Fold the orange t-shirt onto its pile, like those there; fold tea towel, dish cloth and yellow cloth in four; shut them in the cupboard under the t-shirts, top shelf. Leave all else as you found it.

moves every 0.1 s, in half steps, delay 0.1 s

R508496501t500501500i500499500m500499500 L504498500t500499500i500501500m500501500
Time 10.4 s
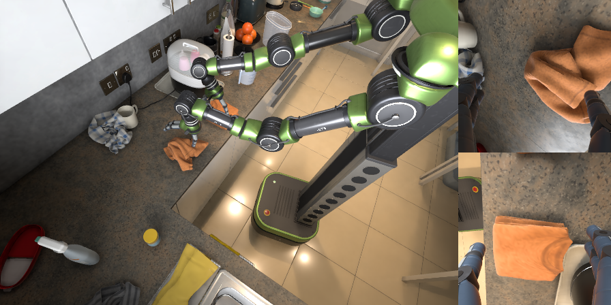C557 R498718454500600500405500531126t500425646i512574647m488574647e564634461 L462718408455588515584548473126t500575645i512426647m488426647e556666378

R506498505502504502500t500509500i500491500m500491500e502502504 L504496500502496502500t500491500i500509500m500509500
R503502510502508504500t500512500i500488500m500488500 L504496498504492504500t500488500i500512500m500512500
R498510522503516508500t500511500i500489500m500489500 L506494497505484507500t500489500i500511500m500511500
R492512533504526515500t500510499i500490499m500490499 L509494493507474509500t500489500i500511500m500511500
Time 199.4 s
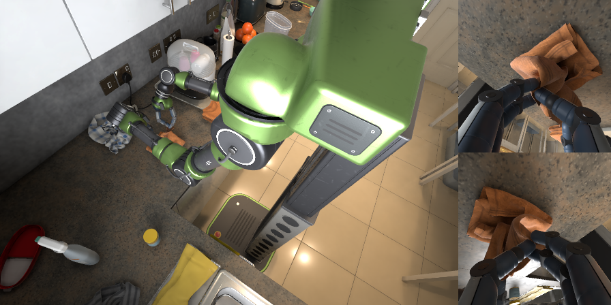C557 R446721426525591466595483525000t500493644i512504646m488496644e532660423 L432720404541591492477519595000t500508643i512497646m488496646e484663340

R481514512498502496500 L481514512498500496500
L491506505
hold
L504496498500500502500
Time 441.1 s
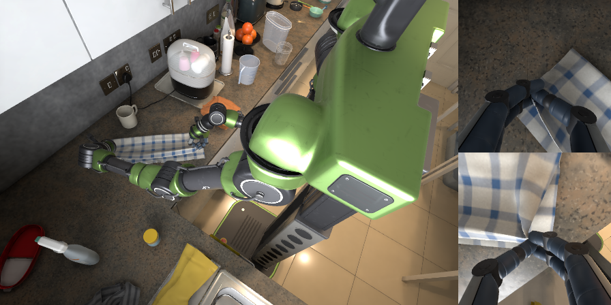C557 R482732405492600504594506533000t500494644i512501645m488504647e588690397 L376732387454584529559504580000t500505643i512504645m488496647e470666326

R511522477497504494500 L507518477495500493500
R510522479496504496500 L506518479495500493500
R508524481496506496500 L506520481497500494500
R508526481496506496500 L506520483497500494500
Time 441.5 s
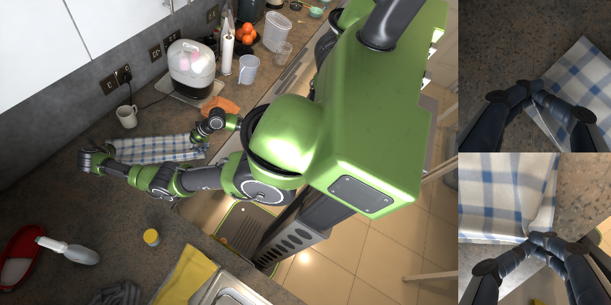C557 R484736401496600503595503530000t500494644i512501645m488504647e588690397 L377736383458587527560504580000t500505643i512504645m488496647e469665325

R508524483497504494500 L508520485497500494500
R506520487496504496500 L505516489496500496500
R505516490496502496500 L505512490496500496500m500524486
L505506494
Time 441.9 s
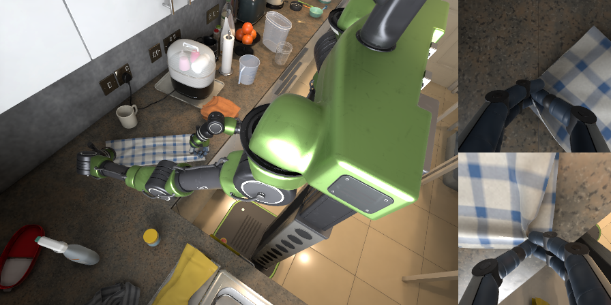C557 R484741398499600501596500528000t500494644i512501645m488504647e588690397 L377740380461589525560504580000t500505643i512504645m488496647e467663325

hold
hold
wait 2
R506502501t500521487i500486491m500480489 L500500498t500480488i500513492m500520489
R510506501t500506495i500500497m500496495 L498502496t500495496i500497498m500504495
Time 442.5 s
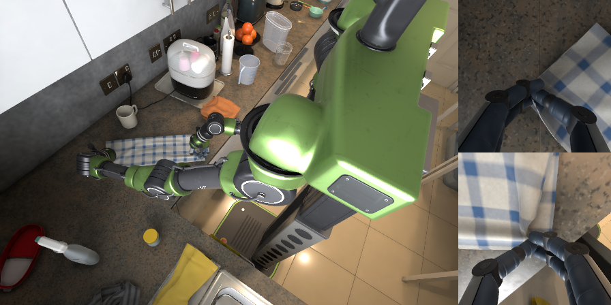C557 R485741398500600500596500527000t500494644i512501645m488504647e588690397 L378741380462589524560504580000t500505643i512504645m488496647e466663325

R512506501t500489501i500515501m500512499 L496502496t500512501i500486500m500488499
R514504504t500484502i500517502m500516500 L497502494t500517502i500481501m500485499
R518502504t500482503i500519502m500518501 L493500491t500520503i500482502m500483500
R519502506t500490501i500511501m500510501 L491500491t500511502i500486502m500490501
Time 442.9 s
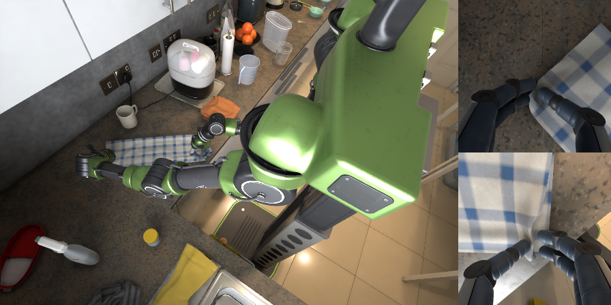C557 R486742398500600500596500527015t500483645i512514646m488515646e589690397 L376742379462589524560504580012t500516644i512489645m488485646e465661325

R522500504t500497500i500504500m500503500 L491498491t500503501m500496501
R519498506 L493498489t500499500
R519498506t500501500 L493496489m500501500
R521500506 L493496489
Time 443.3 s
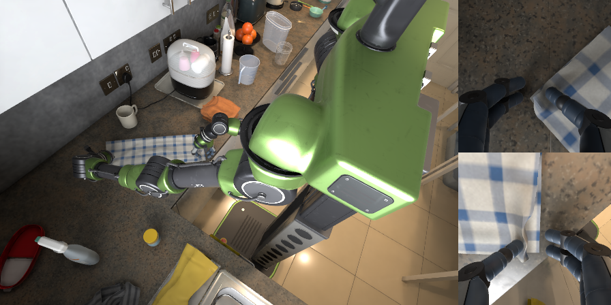C557 R490742399500600500596500527028t500477645i512522647m488522646e593690397 L374742377462589524560504580027t500523646i512479646m488478647e461658325

R522500504 L493496491
R522498504 L493496491
R520498504 L493496491
R520500504 L493496489
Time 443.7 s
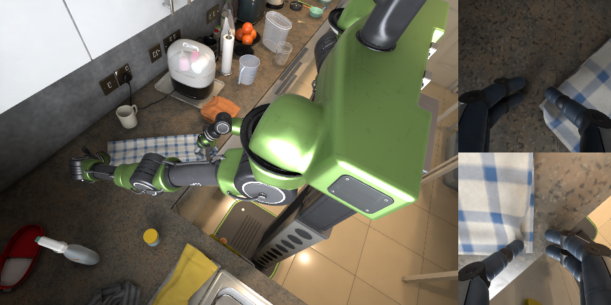C557 R493742400500600500596500527027t500477645i512521647m488521646e596690396 L372742376462589524560504580026t500522645i512479646m488479647e458654325

R516500504
hold
L504496498
Rt500501500
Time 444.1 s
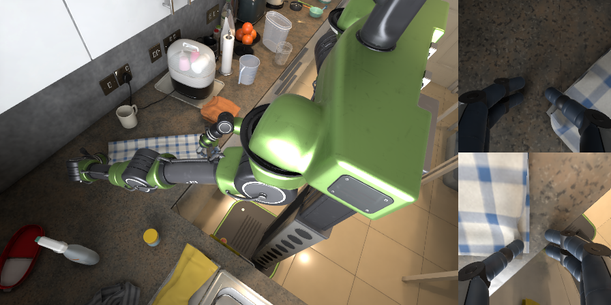C557 R495743401500600500596500527027t500477645i512521647m488521646e598690396 L371742375462589524560504580026t500522645i512479646m488479647e454649325

hold
hold
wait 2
R502482500t500495500i500504500m500504500 L504480496t500504500i500495500m500496500
R502466502t500494500 L507464495
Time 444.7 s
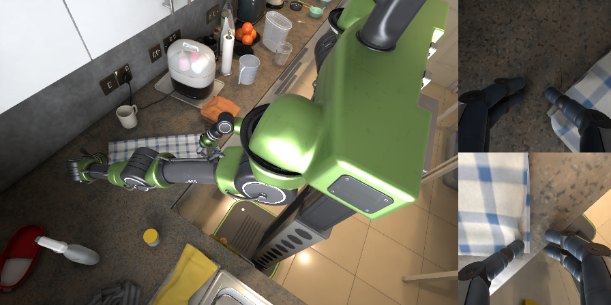C557 R495743401500600500596500527026t500478645i512521647m488521646e598690396 L371742375462589524560504580026t500522645i512479646m488479647e454648326

R499450508502502502500 L523448494502494498500
R494444513502504502500t500499500 L540438498503488494500m500498500
R490442519502506502500 L558438502503480490500
R483446524502508502500 L570440508503476488500
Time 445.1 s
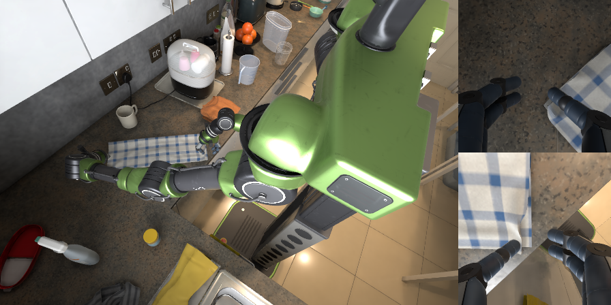C557 R494735402499600500596500526036t500473645i512525647m488525646e598690396 L373735374462589524557502582034t500526645i512474646m488475647e465662322

R479452528502508504500 L579446513506472487500
R477458530502510504500 L587452518506468485500
R481468524 L569464514505474489500
R491482513502504502500 L541480509
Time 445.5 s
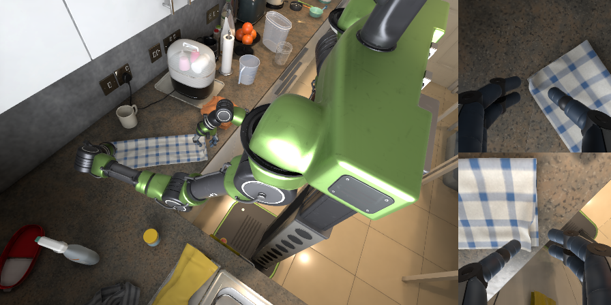C557 R491727406497600501598502522035t500473645i512525647m488525646e593690396 L386725375466592520543496590035t500526645i512474646m488475647e480674320

hold
hold
hold
hold
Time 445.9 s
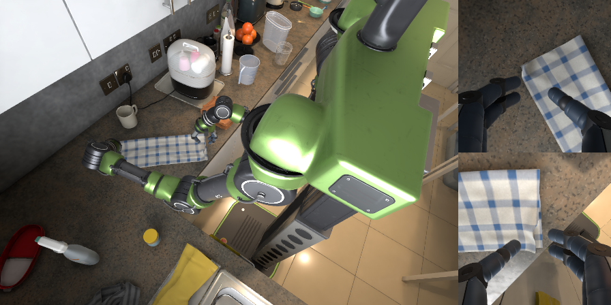C557 R489724408496600502598503520035t500473645i512525647m488525646e591690396 L391723377467592519537494593035t500526645i512474646m488475647e484677320

hold
L502498498
L500500498
hold
hold
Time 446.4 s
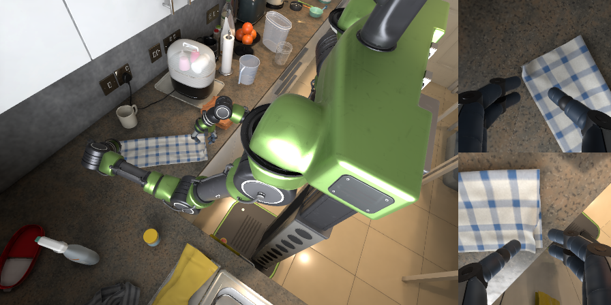C557 R489724408496600502598503520035t500473645i512525647m488525646e591690396 L391723376467592519537494593035t500526645i512474646m488475647e484677320

L502498500
hold
L504496500
R495490508500502500500 L526486505503492494500
R484478516502506502500 L555472512503480488500
R477468526502508504500 L578462519506470485500
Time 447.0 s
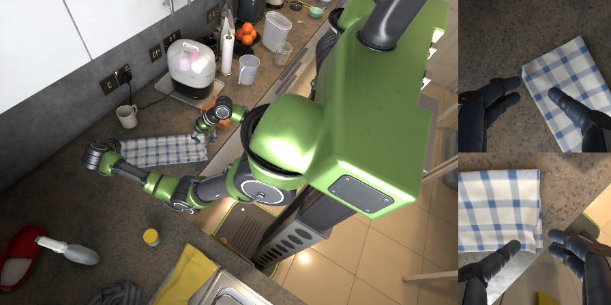C557 R489724408497600502598503520035t500473645i512525647m488525646e591690396 L392722377468593519536493593035t500526645i512474646m488475647e485677320

R475466529502508504500 L590460522506466483500
R475466529499508506500 L594464524506466483500
R475468527497508508500 L595468529506468481500
R475472527495508508500 L595474531508468481500
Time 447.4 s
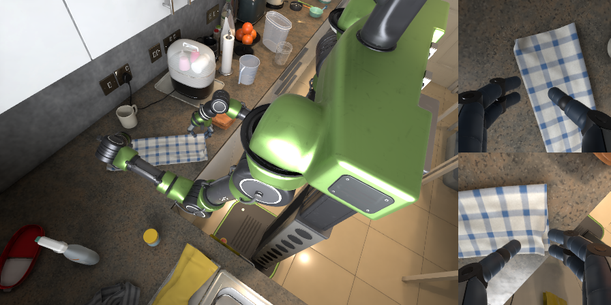C557 R484719413494600503599505515035t500473645i512525647m488525646e586690398 L406716380473595517516487598035t500526645i512474646m488474647e495683319

R475474525495508508500 L595478535508468481500
R475476525493508509500 L595480535508470479500
R475476523493506509500 L595480537508470479500
R475478525493506509500 L597482537508470479500
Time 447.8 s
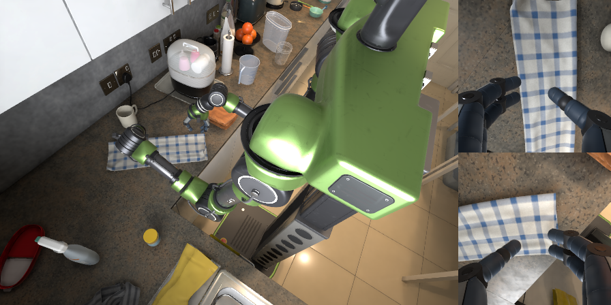C557 R479714418489599500599511510035t500473645i512525647m488525646e581690399 L423712386482597517495482598035t500526645i512474646m488474647e506686317

R475476525493506509500 L596484539508468479500
R475478525493506509500 L597484537508468479500
R475478523493506509500 L595482537508468479500
R480480520495506510500 L583484531508474483500
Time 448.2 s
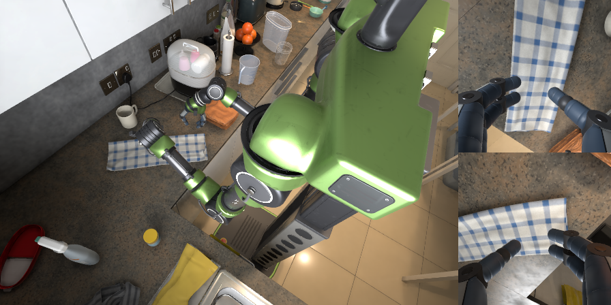C557 R474710423484599496599516505035t500473645i512525647m488525646e577689401 L440709393491598519474479594035t500526645i512474646m488474647e514688316

R484484514495506508500 L566488525506480487500
R491490509 L541492515503488490500
hold
hold
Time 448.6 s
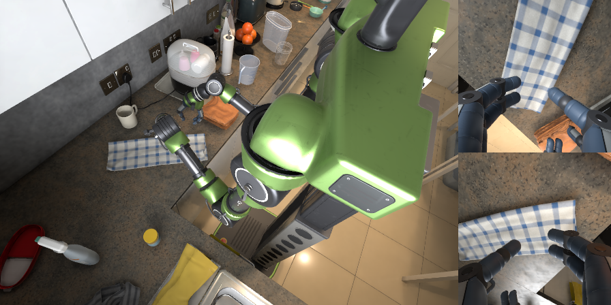C557 R471707426479598493598521502035t500473645i512525647m488525646e575689402 L452707398497598522459479589035t500526645i512474646m488474647e518689314

L502498498
R502498498
hold
hold
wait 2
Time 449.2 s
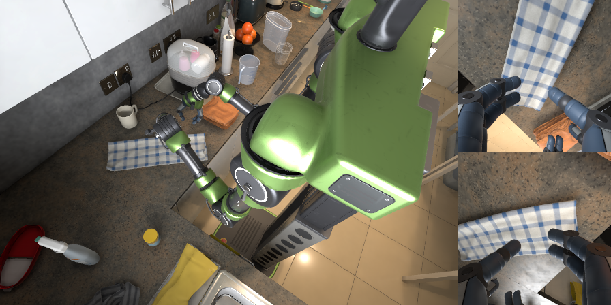C557 R470707426479598493598521501035t500473645i512525647m488525646e574689402 L453706398498598522458479589035t500526645i512474646m488474647e518689314

R502500496
hold
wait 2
R500498500 B500499501
B499494506
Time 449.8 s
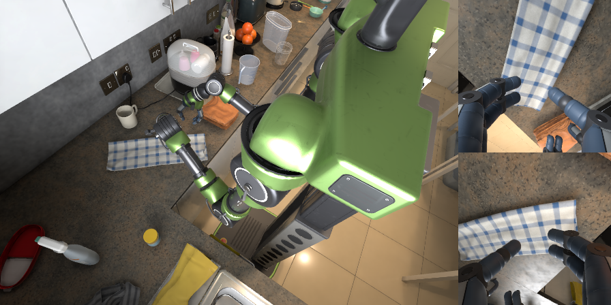C557 R471707425479598493598521501035t500473645i512525647m488525646e575689402 L453707398498598522458479589035t500526645i512474646m488474647e518689314

B497486514
B494476524
B492467533
L510498505500500502500 B491459540
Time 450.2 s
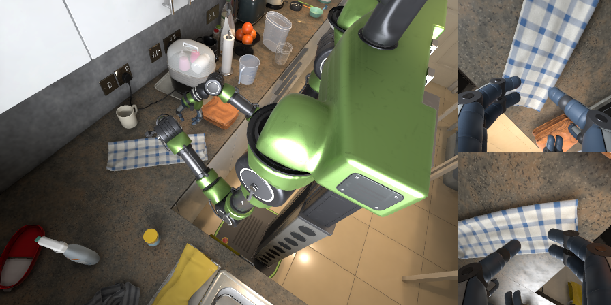C557 R470707425480598492598521505035t500473645i512525647m488525646e576689406 L454707397498597522455479587035t500526645i512474646m488474647e523689316

L508498505 B489452547
B488445554
B488440560
B488436564
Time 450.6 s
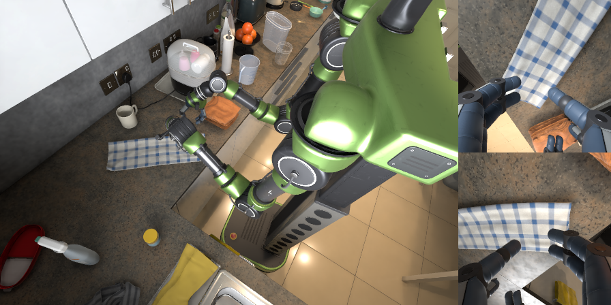C557 R474707425481598490596521518035t500473645i512525647m488525646e581689420 L462707395494597521444479580035t500526645i512474646m488474647e541689324

R502500502 B487433566
B486432568
B486432568
B487432567
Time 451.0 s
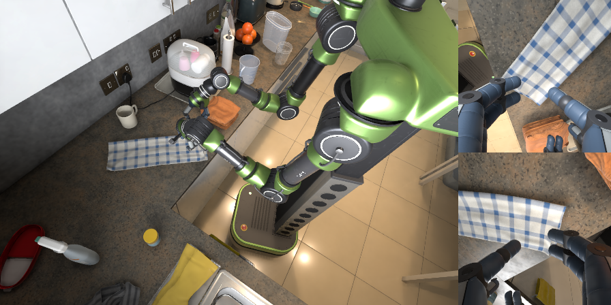C557 R478707425483598486591521537035t500473645i512525647m488525646e584689441 L472707394490597520429479567035t500526645i512474646m488474647e564689339

B487434565
B487439562
B488444556
B490450550
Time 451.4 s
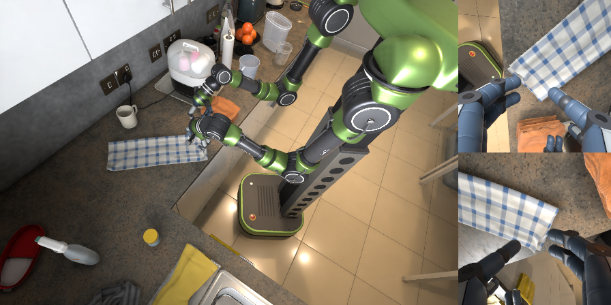C557 R483707427486598483582521554035t500473645i512525647m488525646e583689462 L483707395486598517418479552035t500526645i512474646m488474647e583689358

B491456543
B492464536
B493473527
B495482518
